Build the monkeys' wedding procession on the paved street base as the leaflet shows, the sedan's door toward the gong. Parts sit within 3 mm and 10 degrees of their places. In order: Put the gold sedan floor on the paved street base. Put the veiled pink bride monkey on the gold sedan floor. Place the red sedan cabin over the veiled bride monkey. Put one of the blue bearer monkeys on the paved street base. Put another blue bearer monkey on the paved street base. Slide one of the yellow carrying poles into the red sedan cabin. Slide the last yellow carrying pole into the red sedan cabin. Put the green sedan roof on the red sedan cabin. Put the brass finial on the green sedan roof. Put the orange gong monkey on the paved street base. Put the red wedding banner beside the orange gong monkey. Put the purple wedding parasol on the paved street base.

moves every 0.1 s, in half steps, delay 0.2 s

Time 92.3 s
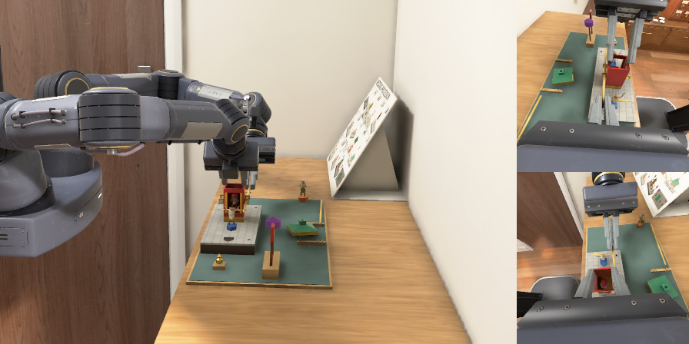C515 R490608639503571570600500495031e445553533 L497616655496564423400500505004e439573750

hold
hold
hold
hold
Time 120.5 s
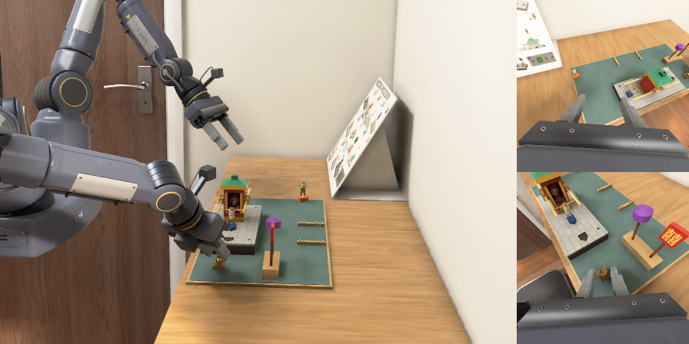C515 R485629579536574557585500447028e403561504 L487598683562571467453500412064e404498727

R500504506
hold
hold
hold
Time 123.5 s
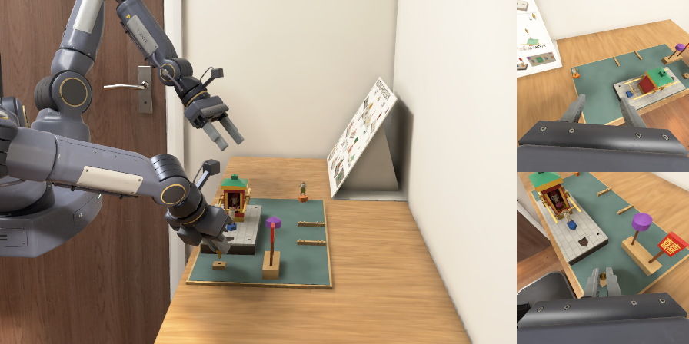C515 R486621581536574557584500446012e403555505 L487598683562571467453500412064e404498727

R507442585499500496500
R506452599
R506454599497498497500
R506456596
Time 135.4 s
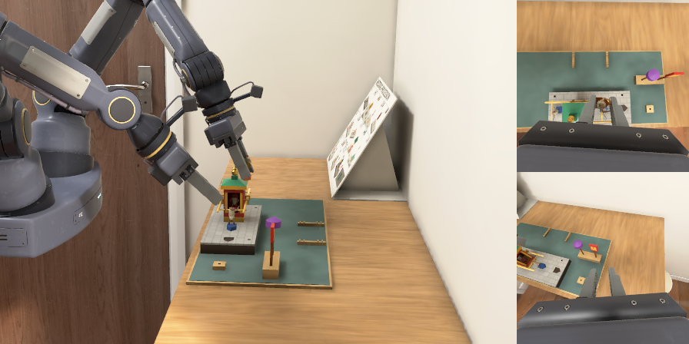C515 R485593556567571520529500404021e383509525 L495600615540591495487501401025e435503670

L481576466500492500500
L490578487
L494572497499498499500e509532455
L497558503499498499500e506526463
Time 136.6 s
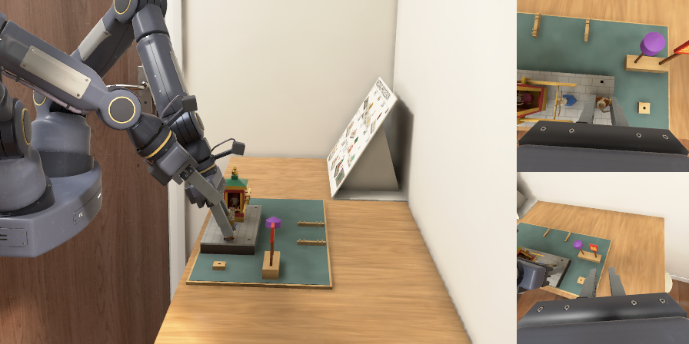C515 R485593556567571520529500404021e383509525 L489626603541591497494500400025e438514650

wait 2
L497500503
L497502503
L497502503
L498502504
L497504503
L499504501
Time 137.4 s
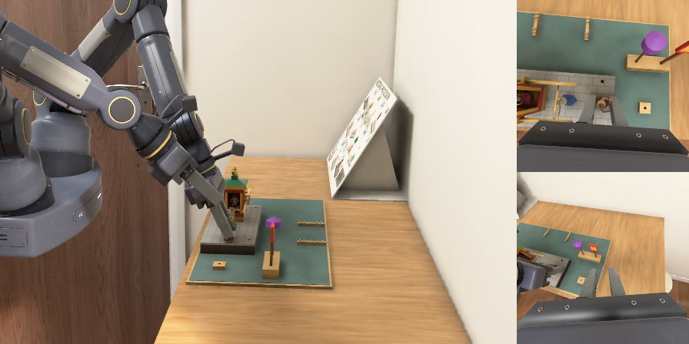C515 R485593556567571520529500404021e383509525 L489626603541591497494500400025e438514650

L499502501
L499502501
L499504501
hold
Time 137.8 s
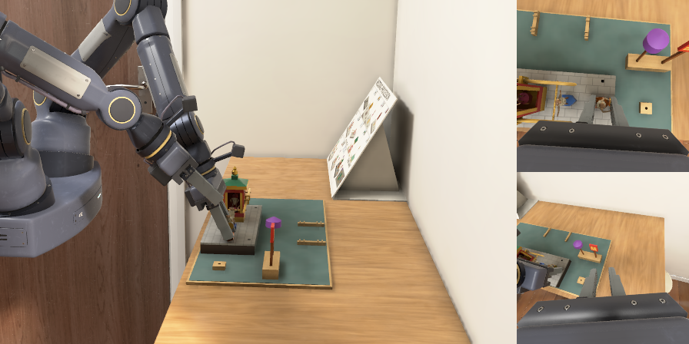C515 R485593556567571520529500404021e383509525 L489627603541591497494500400025e438515649

L499500501
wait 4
L500500503
hold
hold
L500500503500500500509
hold
hold
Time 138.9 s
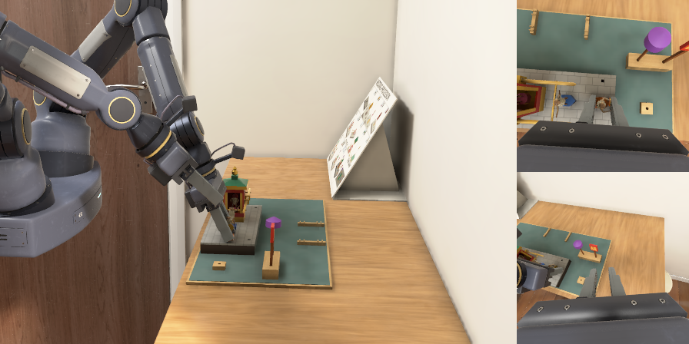C515 R485593556567571520529500404021e383509525 L489628603541591497494500400025e439515649

hold
hold
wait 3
R505508511497504514521 L489478503
R511518520492508527500 L479452504
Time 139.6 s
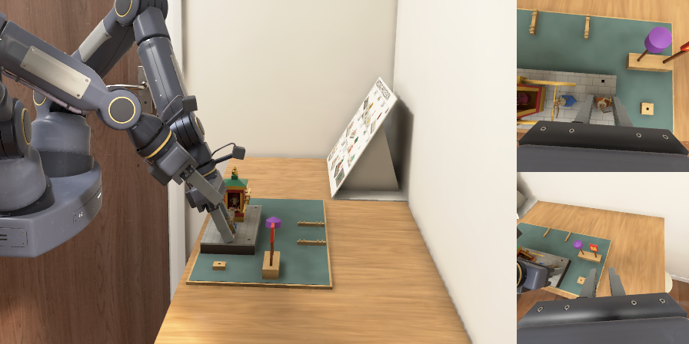C515 R485593556567571520529500404021e383509525 L489628603541591497493500400034e439515649

R511518523489510532500 L473430504
R509518521491514534500 L470414504500502500500
R514520523494518531500 L476406504500506497500
R519522526495520527500 L484404510499508493500
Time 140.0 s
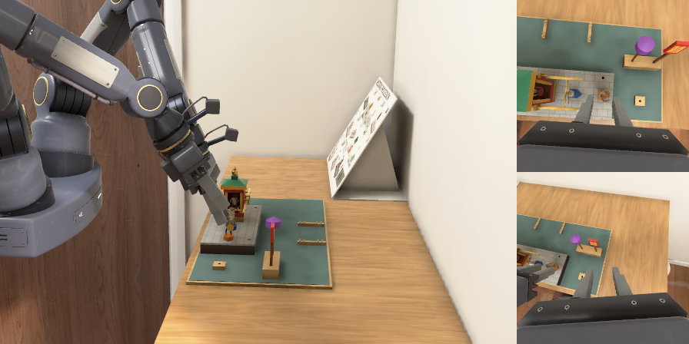C515 R488598560550586511522500402042e396508529 L484614604541591497493500400034e434506656

R526522530498522507500 L493420539499510490500
R530520532499522484500 L501444571499512490500e462458567
R528514529501518472500 L505464589497512489500e463464571
R525510523502514465500 L504478596497514489500
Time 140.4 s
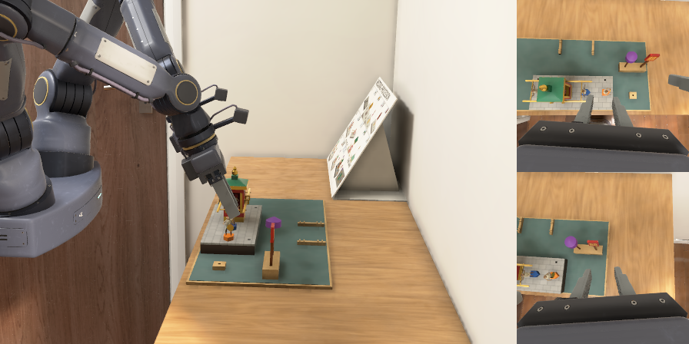C515 R494603566546589502506499400042e409509532 L483597611546588493485500401034e425496669

R521508516501510466500 L504490593497514489500
R519508515501508469500e523532481 L505494586497512489500
R524510513501508469500 L505496589499512487500
R528512512501506472500 L504498596499514487500
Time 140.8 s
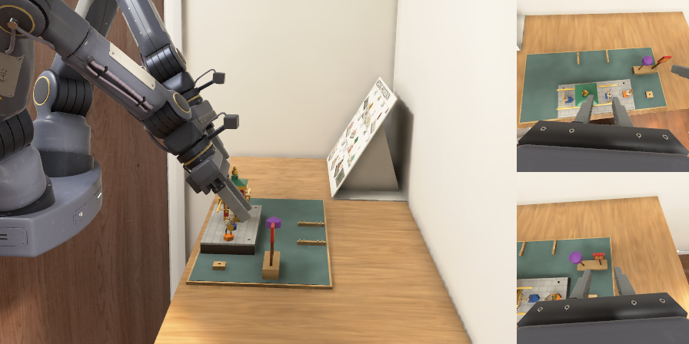C515 R499605570566575498497499400042e414511534 L484594631553584486475499403034e418491685

R522506509499504482500 L504498596497514489500
R510502504 L504500591496514490500
R501498501500500497500 L501502582496512490500
L500504569497508491500
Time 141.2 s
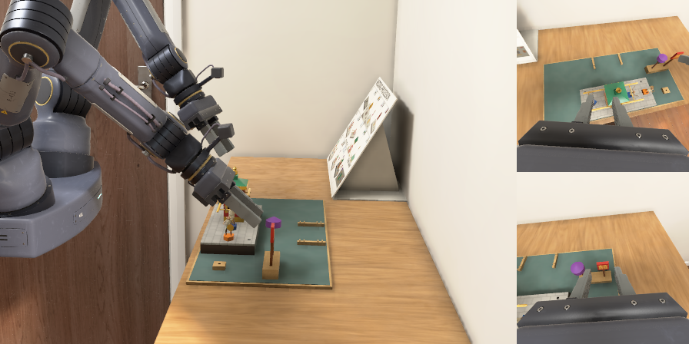C515 R504608572575566495494500400042e420520529 L486594652558578478465500406034e410489697

L500504558497508494500
L502504557497508494500
L502506554499506496500
L502506551500506494500
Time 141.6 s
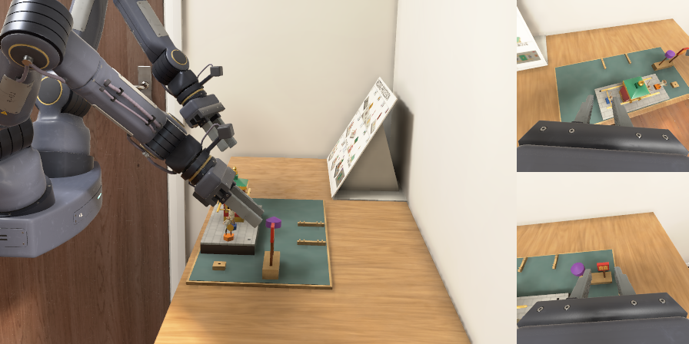C515 R504608572576565496494500400042e419520528 L486595665560575472459499409034e408492710

L502506548499506493500
L500508552499504496500
L500510555497504497500
L500510550497504497500
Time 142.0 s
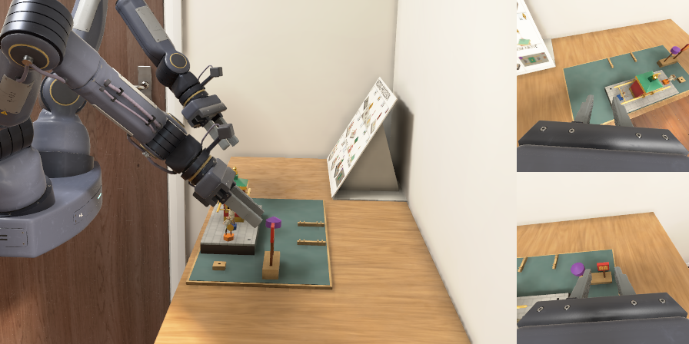C515 R504608572576565496494500400042e419520528 L486597676562572469455500411034e406496723

L499506531
hold
hold
L499498501
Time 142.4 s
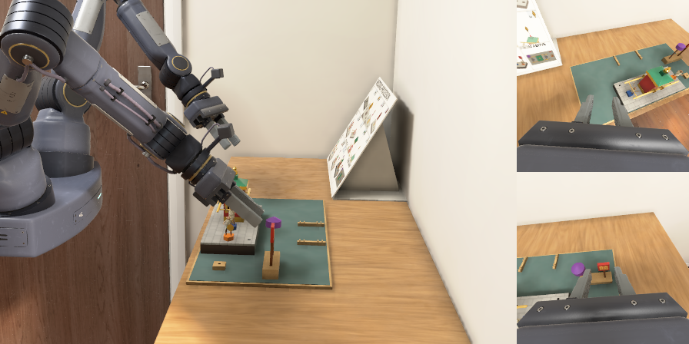C515 R504607572576565496494500400042e419520528 L487598683562571467453500412034e404500730

hold
R500502500
R510510499500502500500
R520518498
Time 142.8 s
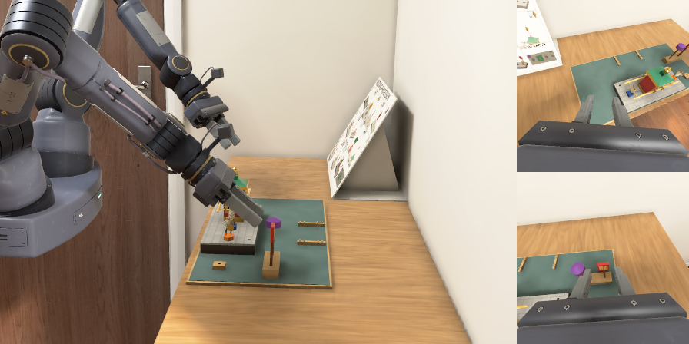C515 R504608572576565496494500400042e420520528 L487598683562571467453500411034e403500730

R524520499
R521518499
R518516499500502500500
R516514499
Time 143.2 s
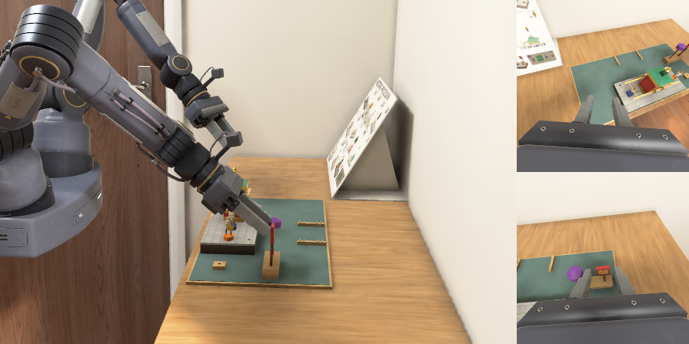C515 R509612571575565495493500400042e424525528 L487598683562571467454500411034e403500730

R513510499
R509506497
R503502500
R499500501
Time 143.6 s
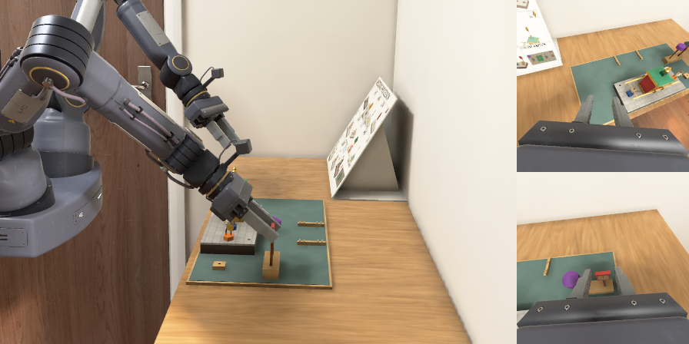C515 R512615571575566494492500400042e427528528 L487598683562571467454500411034e403500730

hold
R499498501500500500495
hold
hold
R499498499500500500495
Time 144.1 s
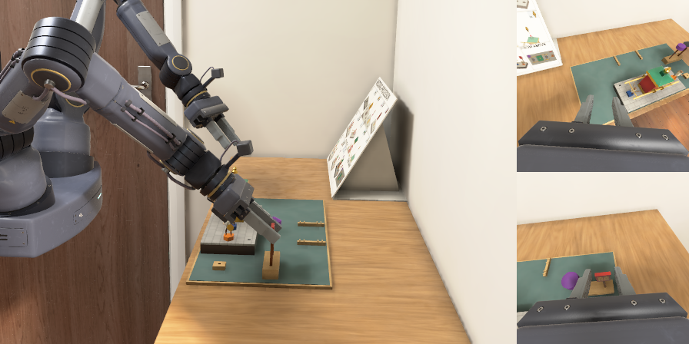C515 R512615571575566494492500400038e428528528 L487598683562571467454500411034e403500730

hold
R497500500500500500495
hold
R497498500500500500495
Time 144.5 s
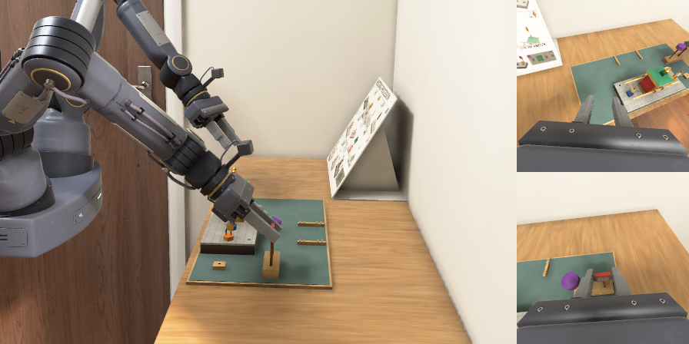C515 R513615571575566494492500400028e427528528 L487598683562571467454500411034e403500730

hold
R499498501500500500495
hold
hold
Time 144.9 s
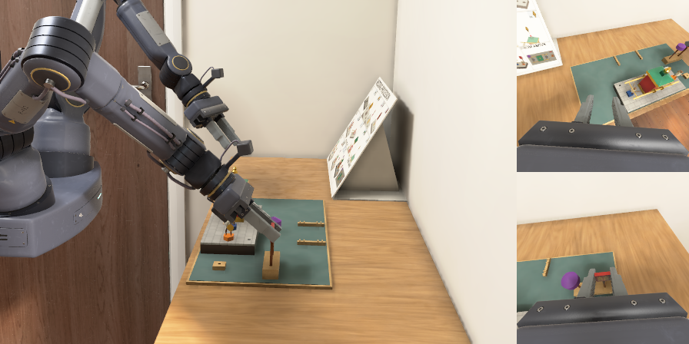C515 R512615571575566494492500400025e427528528 L487598683562571467454500411034e403500730

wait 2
R499478499
R499456499
R499432501
R499416501
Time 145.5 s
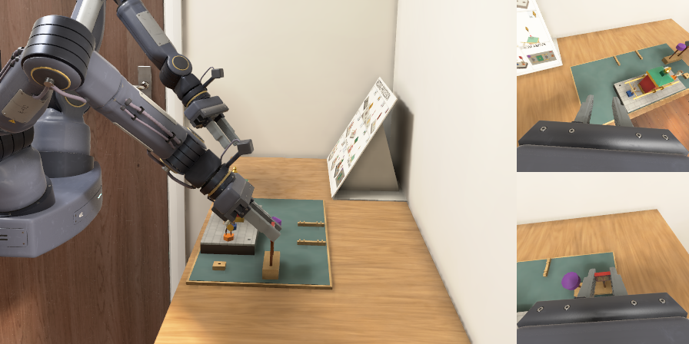C515 R513612571575566494492500400025e425524529 L487598683562571467454500411034e403500730

R499406501
R496406507500498497500
R486426535
R474454566
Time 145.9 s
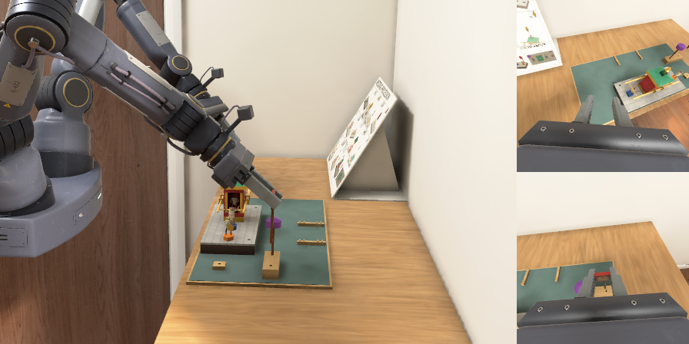C515 R512594571575566494493500400025e415509536 L487598683562571467454500411034e403500730

R468478586
R464494593501500499500e531504520
R464508590
R468520583500500497500
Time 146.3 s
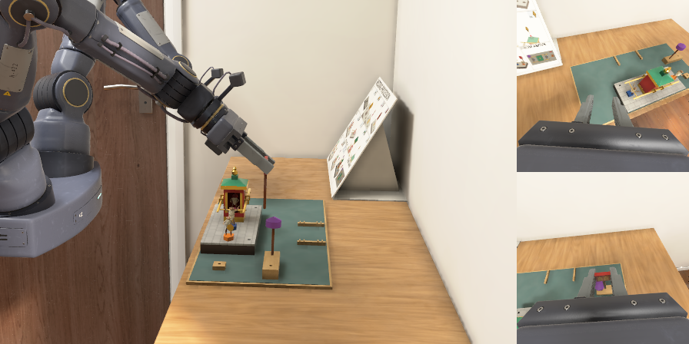C515 R507585586576565495493500400025e417506542 L487598683562571467454500411034e404500730

R476544562
R486566535
R494572514
R496566504501500499500
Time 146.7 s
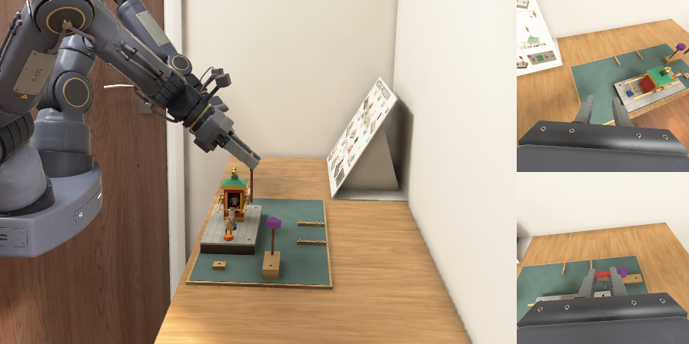C515 R501592602577564495493500400025e430512547 L487598683562571467454500411034e404500730

R497552500
R497538497
R499520499
R497506500
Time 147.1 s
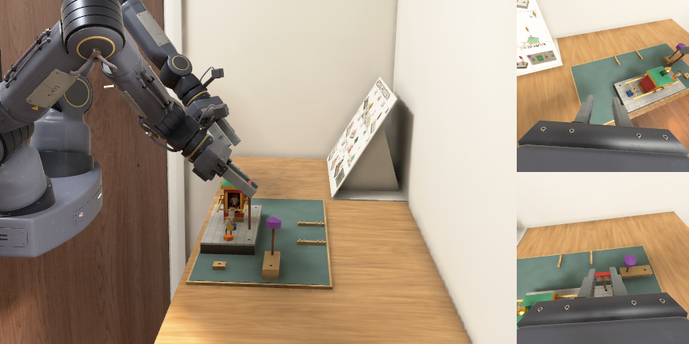C515 R501606603577563495493501400025e438521547 L487598683562571467454500411034e403500730

hold
hold
R499498499
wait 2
R499500499
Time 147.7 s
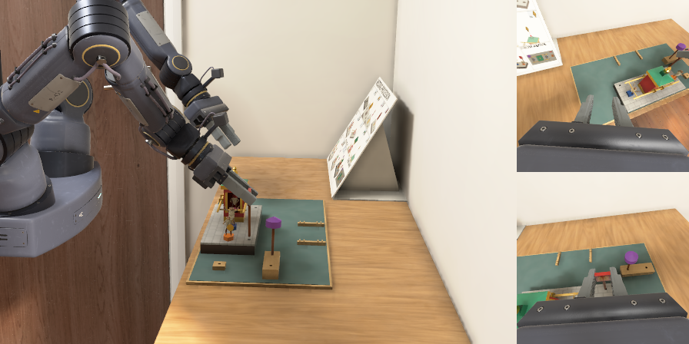C515 R501608603577563495493501400025e439522547 L487598683562571467454500411034e403500730

R499502499499500501500
R497504500
R497504500
hold
R499502499
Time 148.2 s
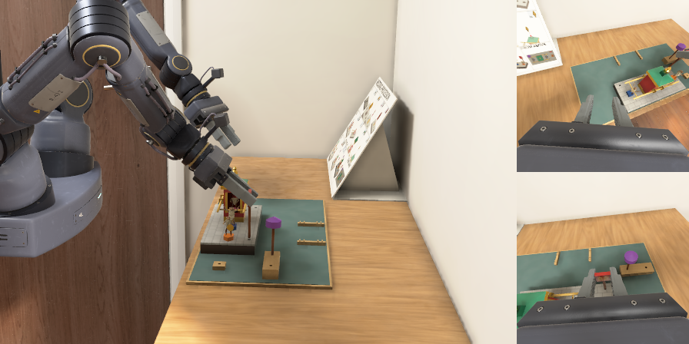C515 R501608603577564495493500400025e439522547 L487598683562571467454500411034e403500730

R499504501
R499506501
R497506500
R499506499
